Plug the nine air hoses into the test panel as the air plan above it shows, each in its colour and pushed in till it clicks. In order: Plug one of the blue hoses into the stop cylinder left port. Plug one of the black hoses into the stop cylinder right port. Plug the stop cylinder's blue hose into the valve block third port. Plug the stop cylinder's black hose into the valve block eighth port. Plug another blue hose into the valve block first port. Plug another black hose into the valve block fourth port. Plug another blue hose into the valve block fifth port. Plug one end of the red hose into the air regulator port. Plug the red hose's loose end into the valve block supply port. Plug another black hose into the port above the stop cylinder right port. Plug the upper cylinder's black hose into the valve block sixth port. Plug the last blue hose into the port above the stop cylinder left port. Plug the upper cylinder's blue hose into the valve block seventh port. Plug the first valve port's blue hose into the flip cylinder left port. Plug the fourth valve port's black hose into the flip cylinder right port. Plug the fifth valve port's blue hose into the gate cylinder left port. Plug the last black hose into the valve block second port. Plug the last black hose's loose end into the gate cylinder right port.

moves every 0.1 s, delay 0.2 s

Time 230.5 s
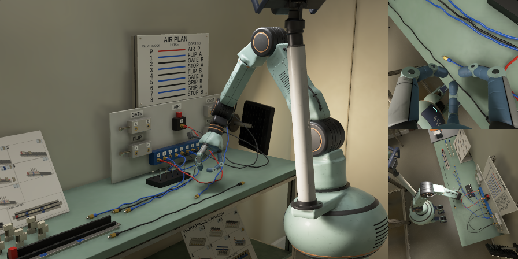C513 R511651716472586457541552575024t500481632i517509632m483510632e567528704

R498509494
hold
R500500500500500500500
hold
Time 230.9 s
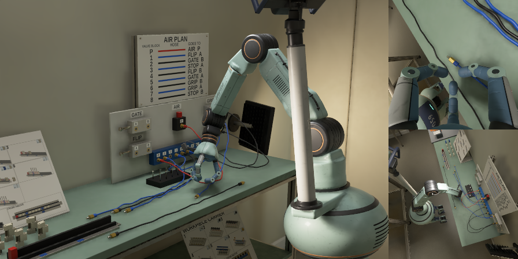C513 R509657709480585451532553579024t500481632i517509632m483510632e560534706

hold
R498507496500497500500
R496517491500494500500
R494524488500493500500
R494526489500493500500
